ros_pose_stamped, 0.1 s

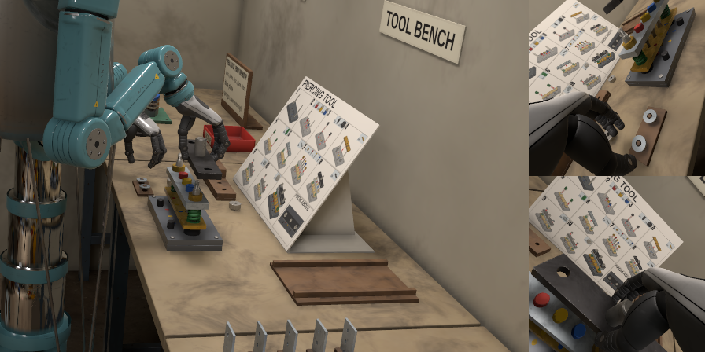R 311 -141 1010, 0 0 -100, 99 -17 0, 44, tips 17 17 125, 24 76 126, 6 76 125. L 302 197 886, 0 -1 -100, -77 64 -1, 39, tips 15 -20 124, 24 -74 125, 7 -74 125. Base. Camera -370 -1679 1520, 46 83 -31, 89 -44 12
right_pose: {position: {x: 0.3108, y: -0.1409, z: 1.0098}, orientation: {x: 0.765, y: 0.644, z: 0.000, w: 0.001}}
right_gripper: {position: 0.0442}
right_thumb: {thumb_x: 0.0166, thumb_y: 0.0170, thumb_z: 0.1245}
right_index: {index_x: 0.0235, index_y: 0.0763, index_z: 0.1255}
right_middle: {middle_x: 0.0064, middle_y: 0.0760, middle_z: 0.1252}
left_pose: {position: {x: 0.3025, y: 0.1969, z: 0.8865}, orientation: {x: -0.424, y: 0.905, z: -0.004, w: 0.000}}
left_gripper: {position: 0.0390}
left_thumb: {thumb_x: 0.0147, thumb_y: -0.0198, thumb_z: 0.1243}
left_index: {index_x: 0.0238, index_y: -0.0741, index_z: 0.1249}
left_middle: {middle_x: 0.0065, middle_y: -0.0735, middle_z: 0.1253}
base: {forward: 0.0000, left: 0.0000, turn_left: 0.000}

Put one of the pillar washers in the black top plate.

right_pose: {position: {x: 0.3103, y: -0.1012, z: 1.0077}, orientation: {x: 0.765, y: 0.645, z: 0.000, w: -0.001}}
right_gripper: {position: 0.0294}
right_thumb: {thumb_x: 0.0166, thumb_y: 0.0440, thumb_z: 0.1175}
right_index: {index_x: 0.0223, index_y: 0.0630, index_z: 0.1227}
right_middle: {middle_x: 0.0060, middle_y: 0.0632, middle_z: 0.1208}
left_pose: {position: {x: 0.3024, y: 0.1969, z: 0.8866}, orientation: {x: -0.424, y: 0.905, z: -0.004, w: 0.000}}
left_gripper: {position: 0.0392}
left_thumb: {thumb_x: 0.0148, thumb_y: -0.0196, thumb_z: 0.1244}
left_middle: {middle_x: 0.0065, middle_y: -0.0736, middle_z: 0.1252}
